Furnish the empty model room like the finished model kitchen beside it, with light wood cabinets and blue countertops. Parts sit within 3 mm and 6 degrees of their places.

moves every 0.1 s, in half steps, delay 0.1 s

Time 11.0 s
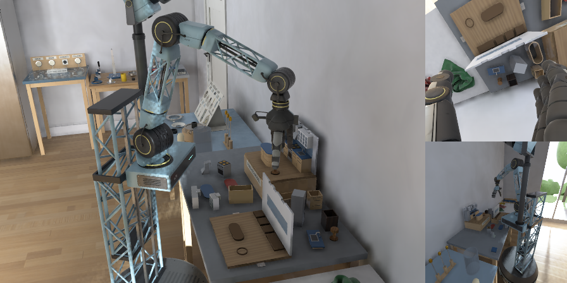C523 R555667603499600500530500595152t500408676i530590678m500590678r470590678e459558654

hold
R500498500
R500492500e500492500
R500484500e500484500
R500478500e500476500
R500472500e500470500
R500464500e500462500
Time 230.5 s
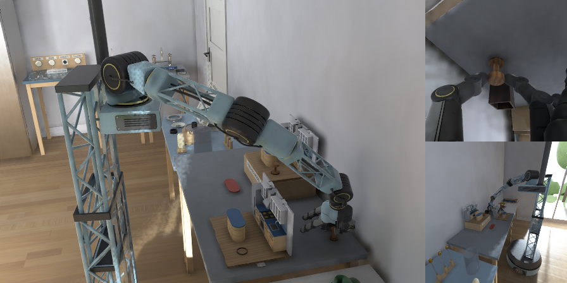C523 R611750595512591540404500530026t500474676i530620661m500523678r470616664e518610542

R500496500i500492506r500495504
R500494500i500492506m500485495r500496503
R500486500i500492505r500495503
R498480500i500492505r500497502
R500468500i500492505
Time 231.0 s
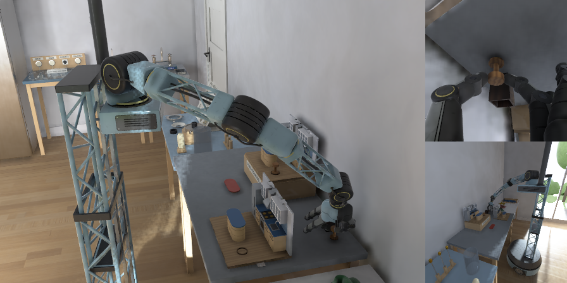C523 R611748595513591540404500530026t500474676i530608670m500523678r470608670e518609542

R500462500i500492505r500497502
R502462500
R498472500i500497502r500498501
hold
R500494500
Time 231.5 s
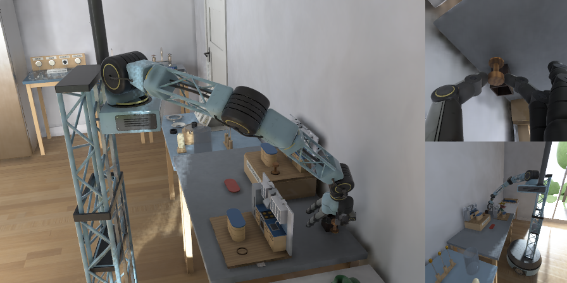C523 R611740595513591540405500530026t500474676i530600675m500523678r470605672e518601540

Ri500501499r500498501
hold
R498498500
R498484500i500498500r500497501
R498466500
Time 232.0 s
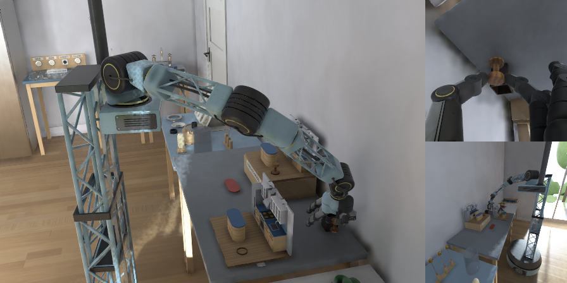C523 R610739595512591540404500530026t500474676i530600674m500523678r470603673e518601540

R489444498i500496501r500497501
R477428494i500496502r500496502
R464412492r500495502
R455400490
R450394491
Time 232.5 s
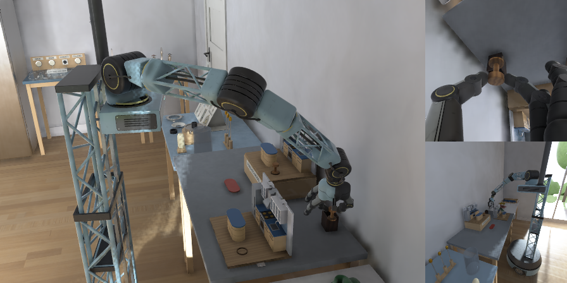C523 R605722594513591540405501530026t500474676i530595676m500523678r470597675e515586535

R445396490500502502500
R437402487
R426410485
R413428482
R403446479502500502500
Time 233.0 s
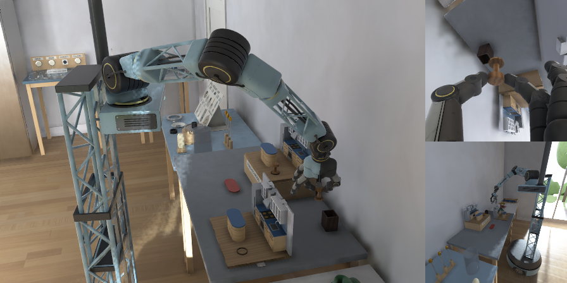C523 R589697590514591539405501531026t500474676i530594677m500523678r470595676e503559527

R392468479
R388484478500502502500
R386504476
R388516476
R390528476
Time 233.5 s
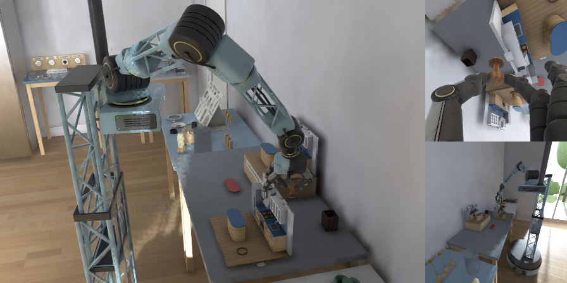C523 R561692585514591539405501533026t500474676i530594677m500523678r470595676e486542520

R392534475
R392540479e456504472
R395546481e460510473
R401556480500502500500e474518478
R407568481e491524485
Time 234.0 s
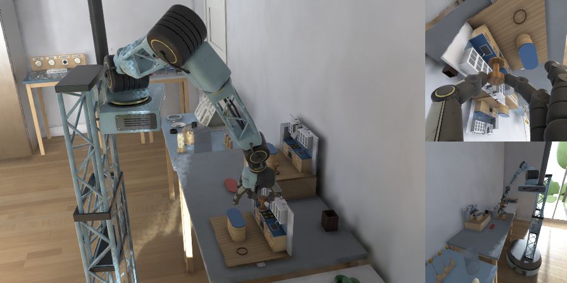C523 R533702579514591540405500533026t500474676i530594677m500523678r470595676e473542513

R421580482e513538492
R439594487498500502500e531556494
R462604491
R481608495
R494598499
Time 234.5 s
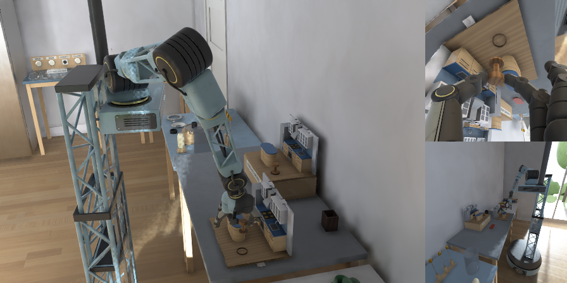C523 R517725576514591540406500533026t500474676i530594677m500523678r470595676e476554510

R498582500
R500560498
R500540498
R500520500
hold
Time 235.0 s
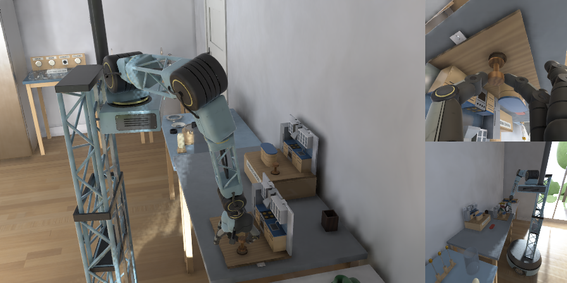C523 R516742576514591539406500534026t500474676i530594677m500523678r470595676e485571511

hold
hold
R499502504
R498504509
R498506509
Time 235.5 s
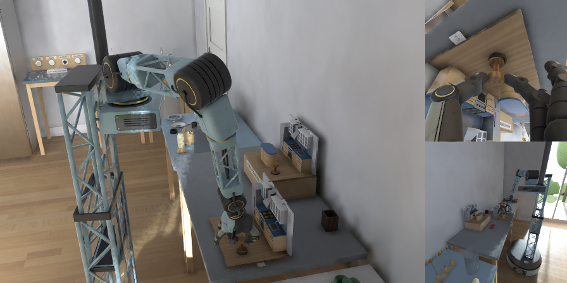C523 R516742576514591539406500534026t500474676i530594677m500523678r470595676e488571513

R499506504
R500508500
R500508500
R500510500
R500510500
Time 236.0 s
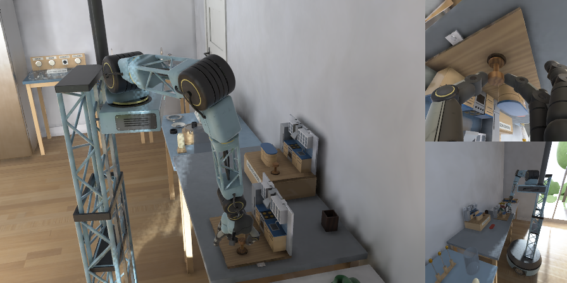C523 R516744577514591539406500534026t500474676i530594677m500523678r470595676e490572514

R500510500
R500510500
hold
hold
Rt500507498m500489497r500499500
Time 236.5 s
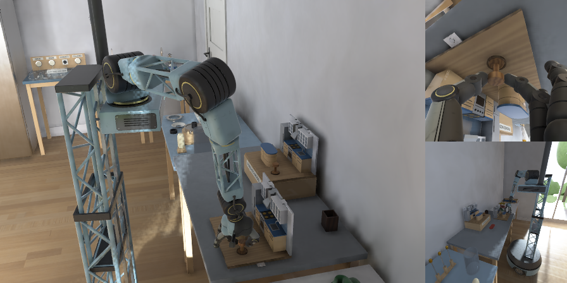C523 R516746577514591539406500534026t500474676i530594677m500523678r470595676e491574514

R500502500t500502499m500496499r500499500
R500500500t500499500m500501500r500501500
Rr500501500
R500498500t500499500m500501500
Rt500499500
R500496500t500497500m500502500
Rt500493500i500510495m500507500r500509495
Rt500491500i500519490m500509500r500517491
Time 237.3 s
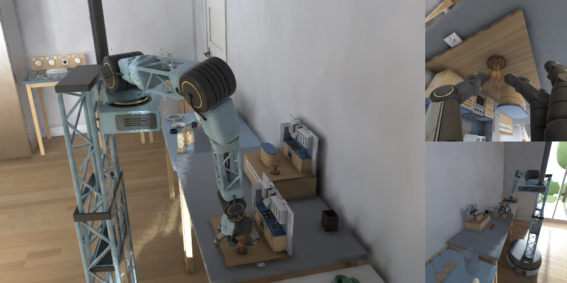C523 R516746577514591539406500534031t500471676i530594677m500525678r470596676e491573514

Rt500494500i500523486r500517490
Rr500516489
Ri500511492r500513490
R498496500t500499500i500508493m500501500r500511492
R498484500t500495500i500506495m500504500
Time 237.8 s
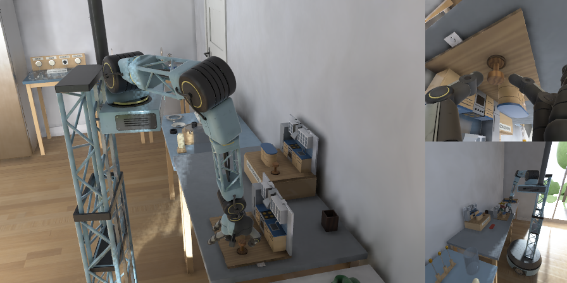C523 R516746577514591539406500534047t500464676i530618662m500534678r470617663e491573514

R498470502500502500500t500492500m500508500r500503497
R498462509498508502500t500489500m500511500e528448529
R494460513494514503500t500488500m500512500r500501499e563436564
R495460517491516504500t500488500m500512500e578432583
R493458520487520506500t500487500m500512500e581432597
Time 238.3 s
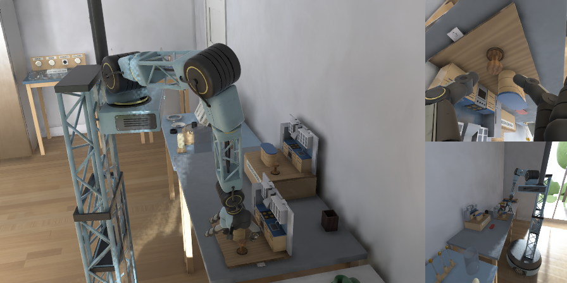C523 R515738578515592537408500539067t500454676i530625657m500544678r470624657e497564521

R491454520487526508500t500487500m500512500e581432609
R490452522485528509500t500487500m500512500e577432620
R490450524483530509500t500487500m500511500e568434624
R489450527484532511500t500488500m500511500
R487450527484534513500t500488500m500511500
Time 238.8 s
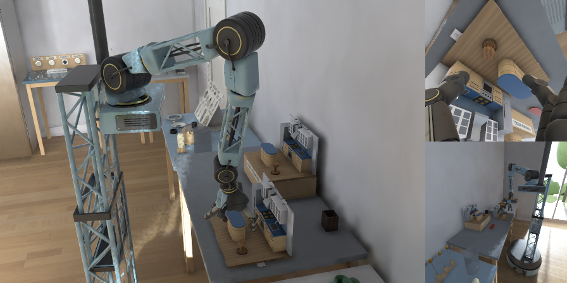C523 R513725583515597520421500561106t500435676i530624657m500564679r470625657e518543553

R489450527484534515500t500489500m500510500
R489450528485534517500m500507499
R489452528487532517500
R489452527489532516500
R489454527489534518500
